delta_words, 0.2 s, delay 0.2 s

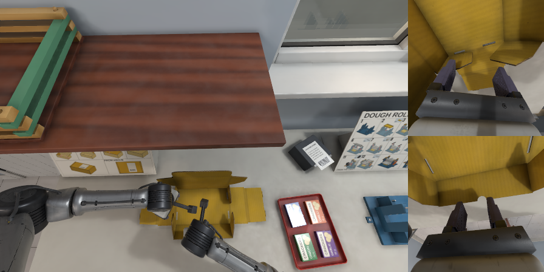R -15 755 -11, 0 100 0, 100 0 2, 42. L -133 770 97, 1 100 2, -44 2 -90, 76. Base. Head 0 63. Camera 846, 0 89 45, 100 0 0

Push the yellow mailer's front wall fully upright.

R left 20 down 31 near 37 tipaway 0 close 42 L left 1 down 6 tipnear 1 tipleft 1 open 1 B500500500
